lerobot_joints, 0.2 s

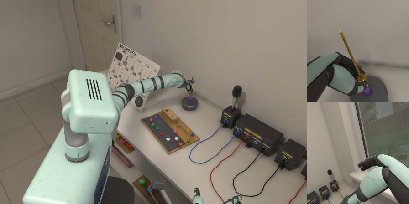R joints 0 130 36 137 -144 32 -29, 432 -111 438, 36 82 -44, 93 -30 21, 81, tips 13 -10 103, 18 89 104, 3 90 105. L joints 1 73 18 68 62 -66 99, 411 776 105, 46 -1 -89, -1 -100 1, 11, tips 14 -27 104, 20 -51 105, 5 -51 105. Torso joints 223. Base. Camera 318 -456 981, -8 78 -62, 99 10 0
{"right_j1.pos": -0.4, "right_j2.pos": 129.9, "right_j3.pos": 36.0, "right_j4.pos": 137.0, "right_j5.pos": -143.8, "right_j6.pos": 31.7, "right_j7.pos": -28.7, "right_grip.pos": 100, "right_thumb_x.pos": 12.6, "right_thumb_y.pos": -10.3, "right_thumb_z.pos": 103.3, "right_index_x.pos": 17.8, "right_index_y.pos": 89.0, "right_index_z.pos": 104.3, "right_middle_x.pos": 3.4, "right_middle_y.pos": 89.6, "right_middle_z.pos": 105.3, "left_j1.pos": 0.5, "left_j2.pos": 73.2, "left_j3.pos": 18.1, "left_j4.pos": 68.5, "left_j5.pos": 62.1, "left_j6.pos": -65.7, "left_j7.pos": 99.1, "left_grip.pos": 14, "left_thumb_x.pos": 14.2, "left_thumb_y.pos": -26.9, "left_thumb_z.pos": 103.7, "left_index_x.pos": 19.9, "left_index_y.pos": -50.8, "left_index_z.pos": 105.3, "left_middle_x.pos": 4.8, "left_middle_y.pos": -50.9, "left_middle_z.pos": 105.2, "t1.pos": 223.3, "forward.pos": 0.0, "left.pos": 0.0, "turn_left.pos": 0.0}

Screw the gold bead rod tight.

{"right_j1.pos": -0.4, "right_j2.pos": 129.9, "right_j3.pos": 36.0, "right_j4.pos": 136.9, "right_j5.pos": -143.7, "right_j6.pos": 31.6, "right_j7.pos": -28.9, "right_grip.pos": 100, "right_thumb_x.pos": 12.6, "right_thumb_y.pos": -10.3, "right_thumb_z.pos": 103.3, "right_index_x.pos": 17.8, "right_index_y.pos": 89.0, "right_index_z.pos": 104.3, "right_middle_x.pos": 3.4, "right_middle_y.pos": 89.6, "right_middle_z.pos": 105.3, "left_j1.pos": -1.1, "left_j2.pos": 73.3, "left_j3.pos": 21.4, "left_j4.pos": 62.7, "left_j5.pos": 76.1, "left_j6.pos": -55.9, "left_j7.pos": 68.8, "left_grip.pos": 0, "left_thumb_x.pos": 12.1, "left_thumb_y.pos": -35.2, "left_thumb_z.pos": 100.9, "left_index_x.pos": 18.9, "left_index_y.pos": -44.8, "left_index_z.pos": 103.3, "left_middle_x.pos": 4.6, "left_middle_y.pos": -45.7, "left_middle_z.pos": 103.2, "t1.pos": 223.1, "forward.pos": -0.1, "left.pos": 0.0, "turn_left.pos": 0.0}
